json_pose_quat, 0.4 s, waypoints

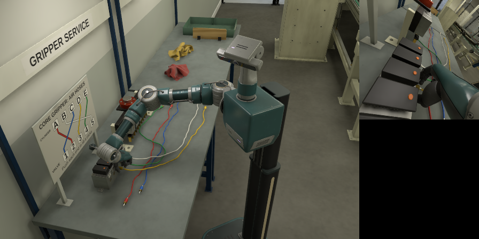R 557 -297 50, 6 -6 -100, -78 -63 -1, 28, tips 15 25 124, 24 68 125, 6 68 125, -10 40 66, -22 39 60. Base. Camera 722 897 1164, -31 -75 -58, -91 41 -4
{"arm": {"position": [0.557, -0.297, 0.050], "rotation": [0.016, 0.901, -0.431, 0.042], "gripper": 0.028, "thumb": [0.015, 0.025, 0.124], "index": [0.024, 0.068, 0.125], "middle": [0.006, 0.068, 0.125], "ring": [-0.010, 0.040, 0.066], "little": [-0.022, 0.039, 0.060]}, "base": [0.000, 0.000, 0.000]}

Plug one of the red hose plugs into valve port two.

{"arm": {"position": [0.543, -0.286, 0.074], "rotation": [0.014, 0.922, -0.384, 0.042], "middle": [0.006, 0.069, 0.125], "little": [-0.021, 0.040, 0.059]}}
